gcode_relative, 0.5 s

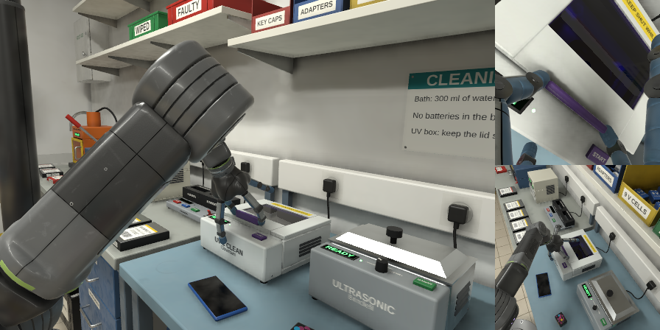R 269 508 118, 37 37 -85, 70 -71 0, 85, tips 0 -51 146, 101 0 140, 1 50 146, -89 0 145. Camera 317 -290 385, -6 98 -17, 100 7 2

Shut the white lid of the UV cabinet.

G91 G1 X-7.3 Y-6.9 Z23.3 A0.0 B0.0 C0.0 S97.5
M100 (thumb) 0.0 -11.4 0.1
M100 (index) 3.4 0.0 -2.7
M100 (middle) 1.0 14.7 0.2
M100 (ring) -8.3 0.0 -4.1
